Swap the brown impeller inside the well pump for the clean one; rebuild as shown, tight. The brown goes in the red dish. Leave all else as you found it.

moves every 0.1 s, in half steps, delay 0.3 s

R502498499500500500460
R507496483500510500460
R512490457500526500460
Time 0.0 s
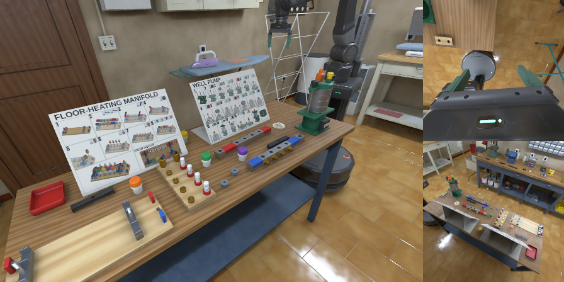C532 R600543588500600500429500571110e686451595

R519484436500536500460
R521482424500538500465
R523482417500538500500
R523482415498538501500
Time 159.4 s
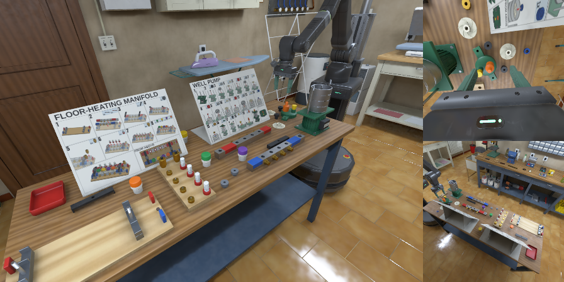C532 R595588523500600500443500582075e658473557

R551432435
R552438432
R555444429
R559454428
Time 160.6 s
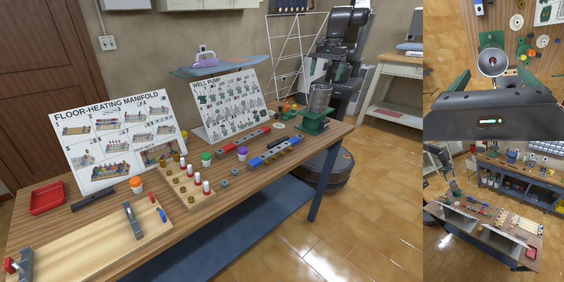C532 R625564484500600500443499582107e681467548

R501538504
R501526504
R501512502
R501504502
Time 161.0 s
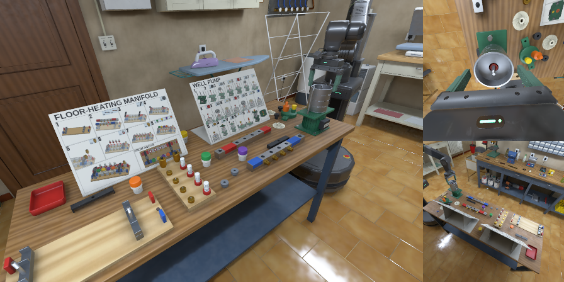C532 R625576484500600500443500582107e679471544

hold
R501500502500500500460
R501498502500500500460
R501498502500500500460
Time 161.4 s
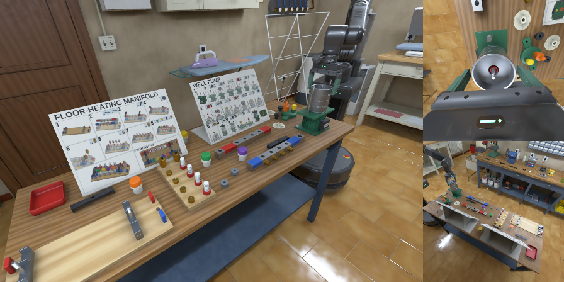C532 R625579484500600500443500582107e678472543

hold
R501498502499500498460
R501498502499500498490
R501500502500500500490
R501500504500500500490
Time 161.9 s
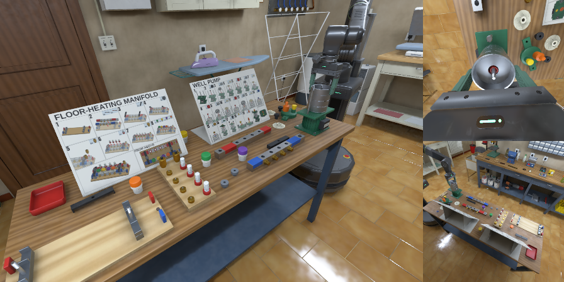C532 R625579484500600500443500582089e678472543

hold
hold
hold
hold
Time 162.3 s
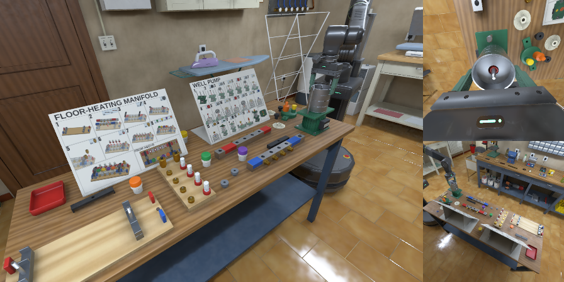C532 R625579484500600500443500582089e678472543

R501472502
R501446502
R499428503
R498430507
R495450521
R489474540
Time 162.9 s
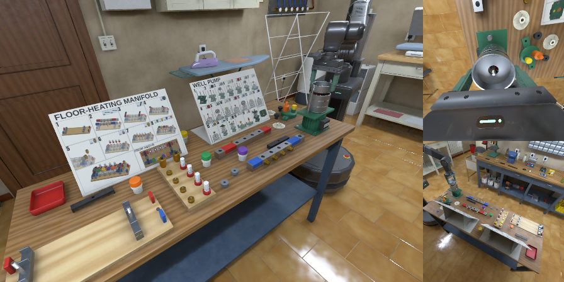C532 R625575484501600500443500582089e679470545

R483494564
R477508583
R475522594
R473532597
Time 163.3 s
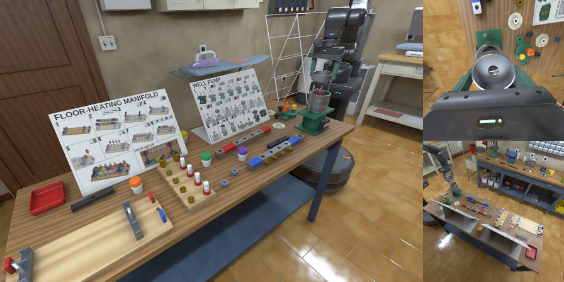C532 R624563488501600500443500582089e680466550

R474542592
R477550589
R477554585501500502500
R477558585
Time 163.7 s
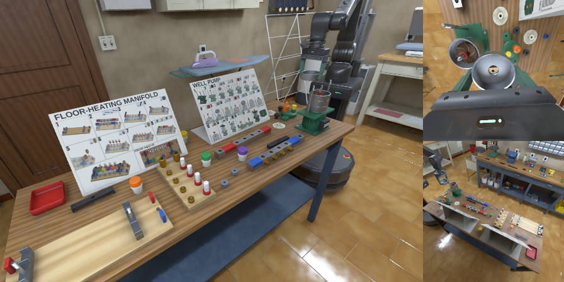C532 R618568507501600500443501582089e679462559

R477560585
R477560583
R479560582
R479560582
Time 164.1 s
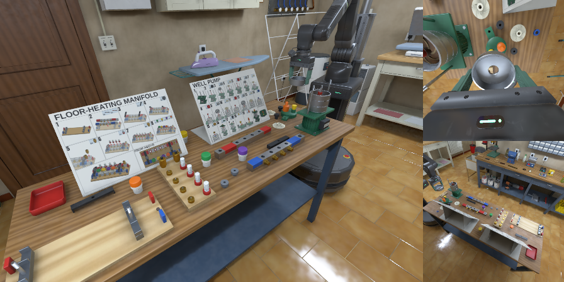C532 R613580526500600500443500582089e673462563

R479562582
R479564578
R482572568
R486580556
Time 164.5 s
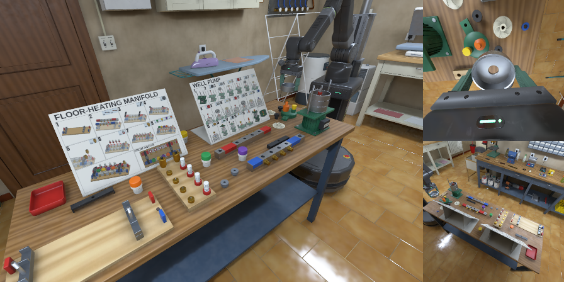C532 R607594544500600500443500582089e664466566

R491584539
R496580523
R500562511
R503542503
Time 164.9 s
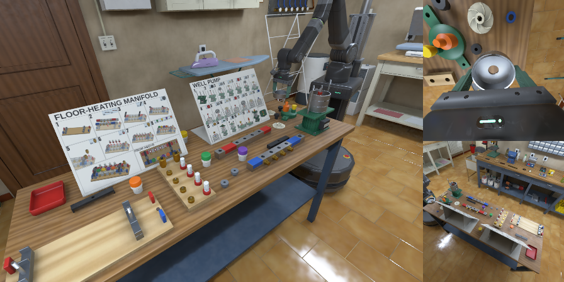C532 R603608557500600500443500582089e651473567

R502520499
R502504499
hold
hold
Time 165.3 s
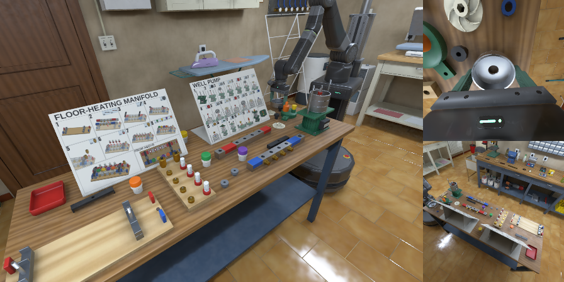C532 R602625562500600500443500582089e642482564

R502500499500500500518
hold
hold
hold
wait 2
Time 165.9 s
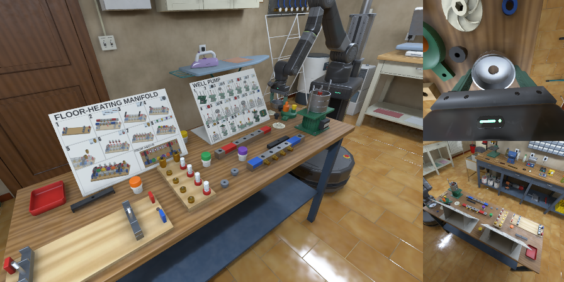C532 R602626561500600500443500582089e641483564

R503484501
R503458501
R503432497
R507418489
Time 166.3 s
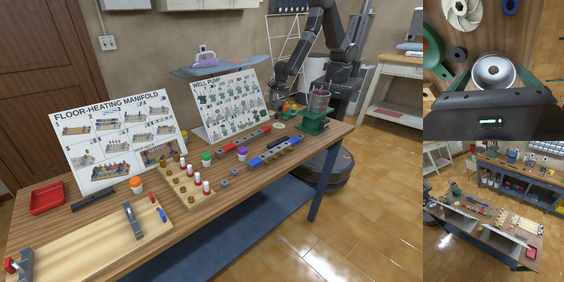C532 R602626561500600500443500582107e641483564

R511416471500500500460
R516420445500500500460
R523426428500500500460
R525430421
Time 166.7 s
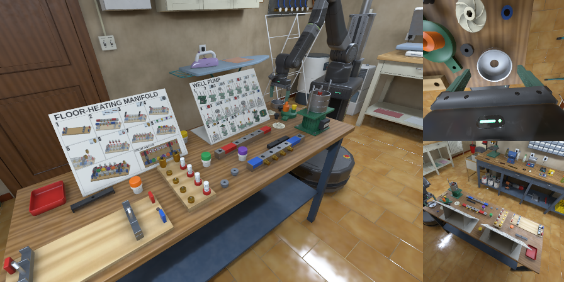C532 R603613560500600500443500582107e649475567

R525432421500500500460
R525432421499500498460
R525430423499500498465
R525430421
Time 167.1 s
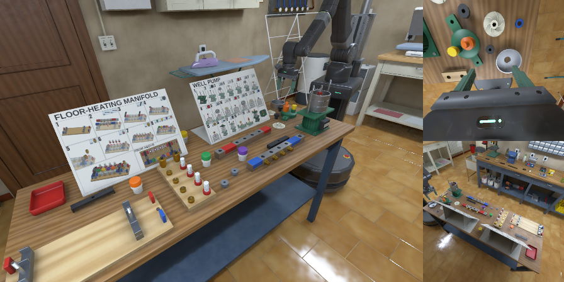C532 R607597546500600500443499582073e662467566

R525432421
R525432421
R526434420
R527440416
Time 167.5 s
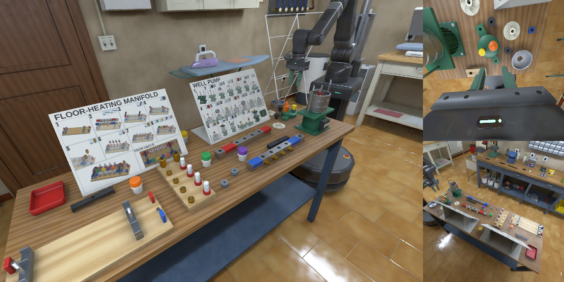C532 R612582529500600501444500583032e672463564

R527448411
R529456409
R529468409
R526480414
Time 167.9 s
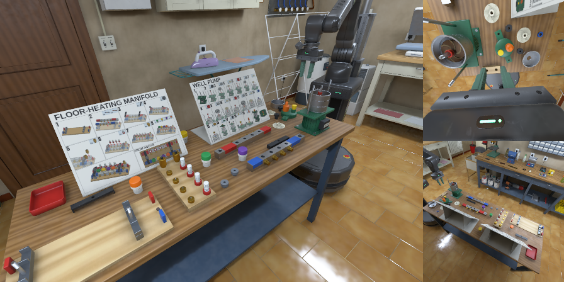C532 R617568511500600501444500583032e679462561

R522496430
R515518454
R508540476498500501500
R504558492
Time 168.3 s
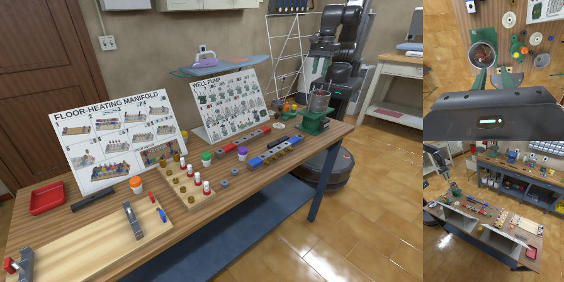C532 R623561491500600501444499583032e681465552

R501562502
R499558504
R501548502
R501538502
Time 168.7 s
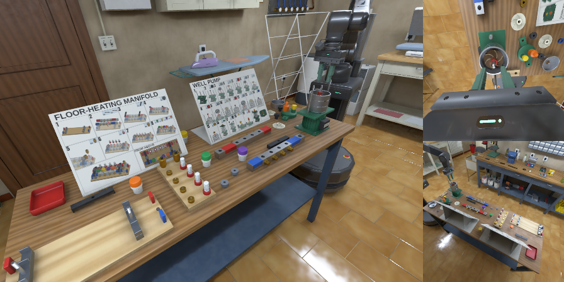C532 R625567483500600500444500583032e680469546

R501526502
R501514504
hold
R501500502
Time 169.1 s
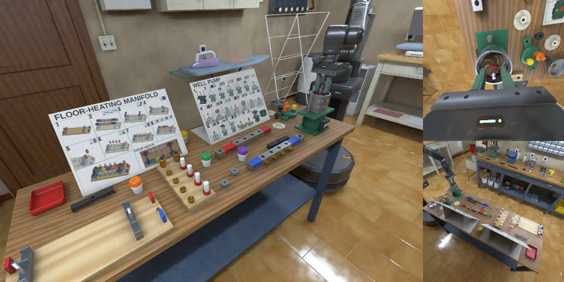C532 R625580483500600500443500583032e677472542

R501498502500500500468
hold
R501498502
hold
hold
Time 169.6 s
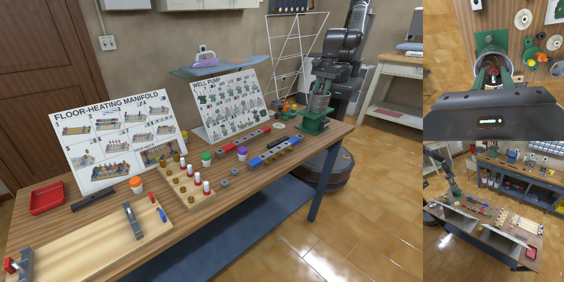C532 R625582484500600500443500583032e677473542

hold
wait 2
R501472502
R501444502
R501430504
